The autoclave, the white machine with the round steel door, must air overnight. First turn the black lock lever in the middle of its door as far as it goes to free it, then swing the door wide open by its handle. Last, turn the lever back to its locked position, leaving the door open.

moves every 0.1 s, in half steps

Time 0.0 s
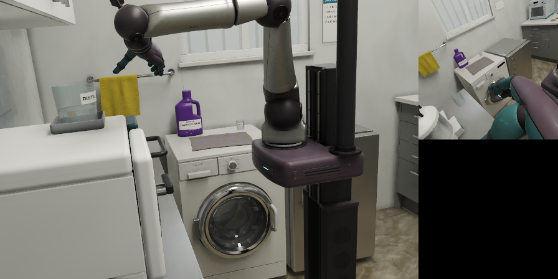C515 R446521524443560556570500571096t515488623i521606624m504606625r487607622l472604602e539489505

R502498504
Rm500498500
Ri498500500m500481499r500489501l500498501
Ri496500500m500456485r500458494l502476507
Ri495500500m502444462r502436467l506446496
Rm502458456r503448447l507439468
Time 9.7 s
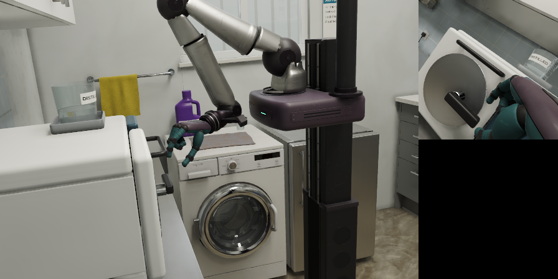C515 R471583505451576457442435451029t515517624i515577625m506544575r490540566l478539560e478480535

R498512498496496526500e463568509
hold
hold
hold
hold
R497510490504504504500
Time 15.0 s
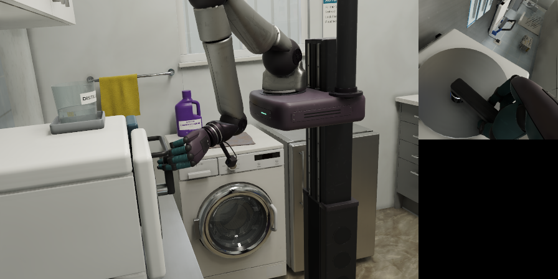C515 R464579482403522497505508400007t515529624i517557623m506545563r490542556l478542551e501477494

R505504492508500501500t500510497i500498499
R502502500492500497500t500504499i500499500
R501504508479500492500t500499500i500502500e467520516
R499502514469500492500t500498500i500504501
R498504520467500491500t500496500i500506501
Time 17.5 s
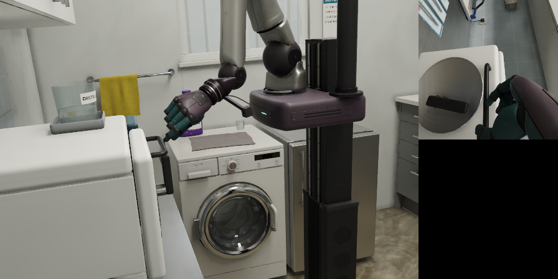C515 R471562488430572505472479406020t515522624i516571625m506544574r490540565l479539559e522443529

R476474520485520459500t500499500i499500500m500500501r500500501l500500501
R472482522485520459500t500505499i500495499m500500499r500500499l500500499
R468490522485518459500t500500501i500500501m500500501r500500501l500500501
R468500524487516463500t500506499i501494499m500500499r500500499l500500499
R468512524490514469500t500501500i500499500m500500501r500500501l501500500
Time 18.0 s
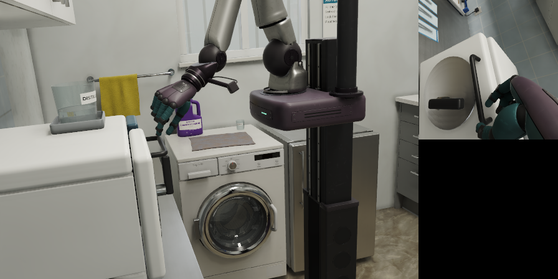C515 R466560492455589504454480413016t515525624i516569625m506543573r490540566l479539559e530439540

R468524520494512477500t500498500i500502500m500500501
R473530514495508486500t500502501i499499501l500500501
R479532510i499498501
R489524507
R496514504t499505500i500495500
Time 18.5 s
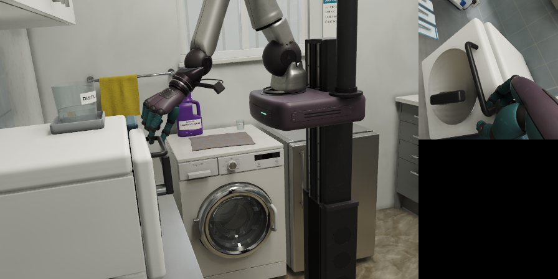C515 R461566495465594503447483417012t516528624i515567626m506543574r490540566l478539560e521442541

R500504502i500494500
Rt500504500i501494500
Rt500504500i501494500
Rt500504500i501494500
Rt500504500i500494500
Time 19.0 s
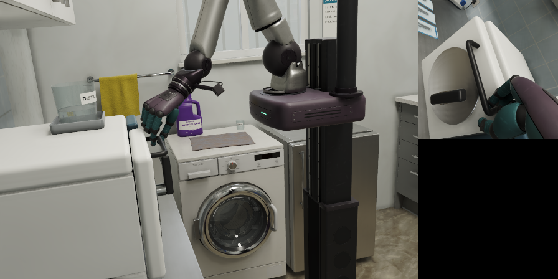C515 R460567495465594503447483417002t515534624i516559626m506543574r490540566l478539560e520442541

Rt500504500i500494500
Rt500504500i500499499
Rt500505500
R506498504t500505500
R520496504500504502500t500502500i500498500
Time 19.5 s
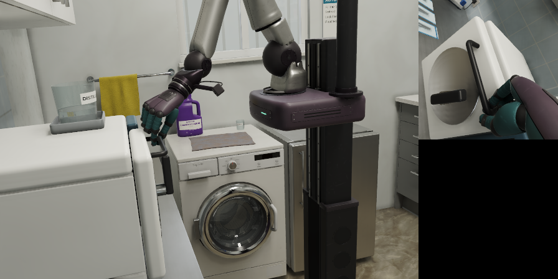C515 R460567495465594503447483417000t515540625i516557625m506544574r490540566l478539560e520442541

R536496501498508502500t500503498i501493498m500500499r500500499l501500499
R554496496498514502500t501504498i502491498m500500497r500500497l501500497
R569496493496518500500t501506497i502489496
R581496490496524500500t500508497m500500497r500500497l501500497
R590496483496528500500t500510496i501491497m500500497r500500497l501500497
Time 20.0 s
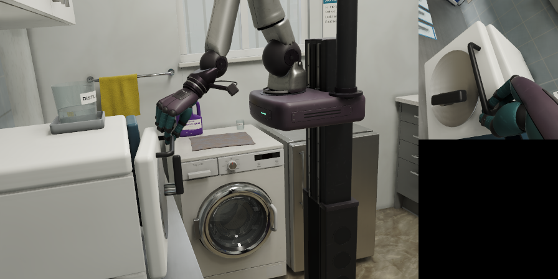C515 R471566494465594505439481423000t516540624i517554625m506544571r490540563l479539557e527440536

R600496474496532502500t500512496i501491497m500500497r500500497
R609496462496536502500t500513495i502489496m500500497r500500497l500500498
R612496450494538502500t500514495i502488496m500500497r500500497l500500498
R613496440494540502500m500500497l500500498
R610496430494540502500t499513495i502489496m500500497r500501498l500501498
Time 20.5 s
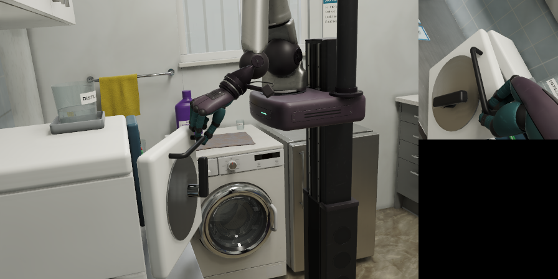C515 R492566486466594510422478442000t517540624i516554625m506544567r491540559l479539553e536440526

R604498420496540502500m500500497
R597498409496540502500
R590498403496540502500m500501498r499501499l500501499
R580498394496540502500
R573498389496540504500
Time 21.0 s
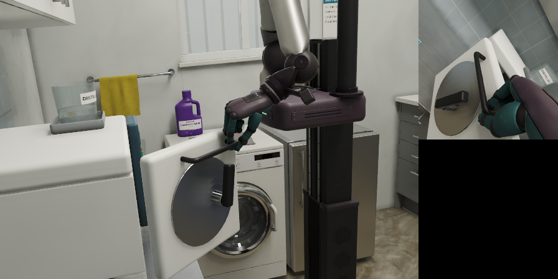C515 R511566468469594516409475468000t518540624i516553625m506545563r490541557l479541552e539446509

R561498384496540504500t497513495r500501499l500501499
R549498381496540504500t498513495i502487495
R537496382496538504500
R527496388496536504500
R516498399496532504500
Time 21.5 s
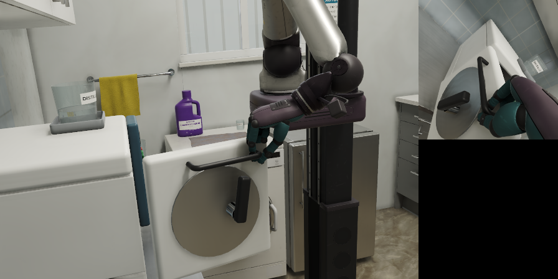C515 R521566444472593522404472497000t519540624i516553625m506545563r490542556l478542551e540459490

R509498412496526504500
R502498426496522504500
R499496440498518502500
R498496452498514502500
R499496466498510502500t497510497i502490497r500501500
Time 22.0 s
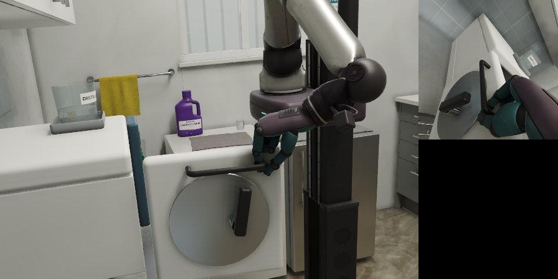C515 R522566428474593526406470514000t520540624i516553625m506545563r490542556l478542551e541470479

R500496480t499503499i501497499
R501496492t500499500i500501500r500499500
R500496498500500500500t500497500i500503500r500499500
Rt499495500i499505500
Rt497484500i499516500m500498503r500500503l500499503
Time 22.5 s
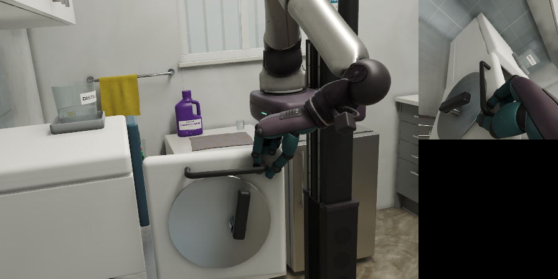C515 R522566425474593526406469517000t520537624i516557625m506545563r490542556l478542551e541472477

Rt496485500i499518499m500498505r500499504
Rt496490500i499512500m500499508r500499508l501498506
Ri500503500l500499503
Ri500498501m500501506
Ri500498500m500500502r500500502l500500502
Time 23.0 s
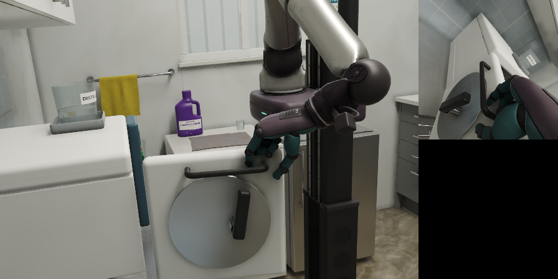C515 R521566425474593526406469517019t516523624i515572625m506543572r490540564l478540556e541472477

Rm500500502
R502496502m500500501r500500501
Rl500500502
Rm500500501
hold
Rl501500501
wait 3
R500498504
R500500504
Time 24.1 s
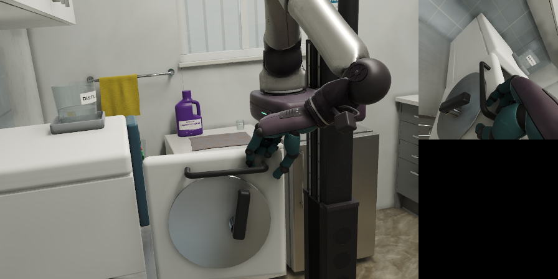C515 R521566425474593526406469516019t515523624i515571625m506543574r490540566l479539560e541472477

hold
R500500504
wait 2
R504484498
R507470492502498500500
R509462489510496499500
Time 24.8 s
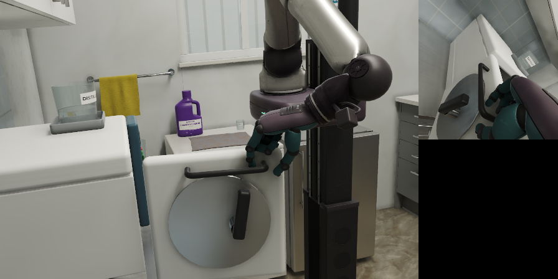C515 R522563424474593526406469516019t515523624i515571625m506543574r490540566l479539560e541471478

R507466486518492499500
R503478484528486500500
R499488482534484499500t500498500i500501500
R495500484540482499500
R493506483540482499500t500497500i500503500
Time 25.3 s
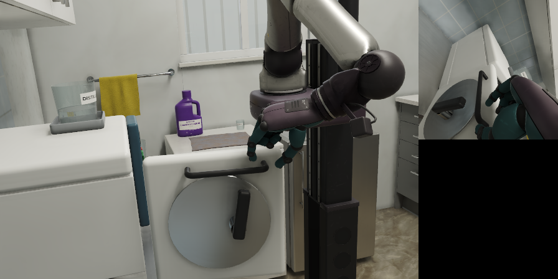C515 R522560421471585543405468499021t515521624i515572625m506543574r490540566l479539560e543475475

R493514485542480499500
R491516485540480499500t500497500i500503500
R491522485542480499500
R491524485540480499500t500497500i500503500
R491528487542480499500
